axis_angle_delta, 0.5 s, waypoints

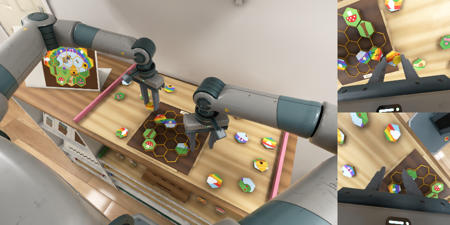R 482 -141 62, 1 0 -100, -59 81 0, 56. L 572 131 62, 0 1 -100, 15 99 1, 45. Base. Camera 120 -238 674, 55 35 -76, 49 -87 -4

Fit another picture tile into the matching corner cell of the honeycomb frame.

right position: -7.8 -8.1 -1.1; rotation: 0.00 0.02 -1.00 29.2
left position: 1.4 -8.2 -0.9; rotation: -0.04 -0.03 1.00 7.9; gripper: 3.5
base: 0.0 0.0 0.0
